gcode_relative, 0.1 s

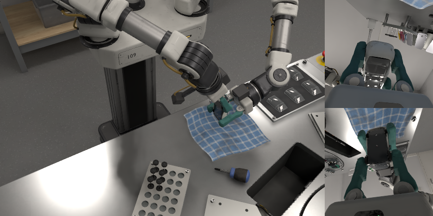R 502 -16 165, 1 49 -87, -100 0 -1, 43. L 500 -12 101, -3 -95 -31, 100 -3 0, 42. Camera 944 -434 788, -58 33 -74, 49 87 0

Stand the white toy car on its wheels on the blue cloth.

T1 G91 G1 X0.5 Y-1.0 Z-9.2 A-0.4 B-0.1 C0.0 S36.7
T2 G91 G1 X0.4 Y5.8 Z-6.7 A4.2 B-0.1 C-0.1 S40.2
